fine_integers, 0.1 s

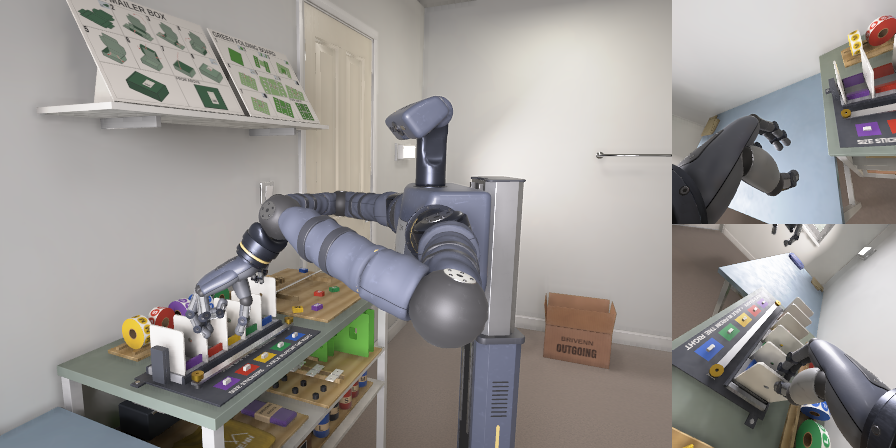R 485 -163 141, 7 1 -100, 43 90 4, 0, tips 15 40 125, 24 55 126, 7 55 126, -10 42 56, -22 42 51. L 478 330 193, 0 0 -100, -100 0 0, 38, tips 15 -20 124, 24 -73 125, 6 -73 125, -10 -40 66, -22 -39 59. Base. Camera 300 1069 492, -2 -99 -16, -100 2 0
48516,-16265,14116,6733,30003,345,25,1515,3980,12469,2380,5541,12553,700,5470,12550,-1009,4220,5601,-2206,4219,5099,47764,32993,19288,-22175,22177,-3,3819,1518,-1994,12424,2374,-7298,12532,625,-7327,12528,-1001,-4016,6609,-2176,-3883,5926,0,0,0

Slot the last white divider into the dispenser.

48527,-16272,12859,6745,30001,346,0,1674,5323,12049,2247,4998,12342,600,4671,12151,-1022,4237,5590,-2171,4220,5086,47775,32981,19287,-22174,22178,-3,3846,1492,-1942,12420,2413,-7337,12576,619,-7291,12541,-1003,-4020,6624,-2107,-3927,5850,3,0,-6
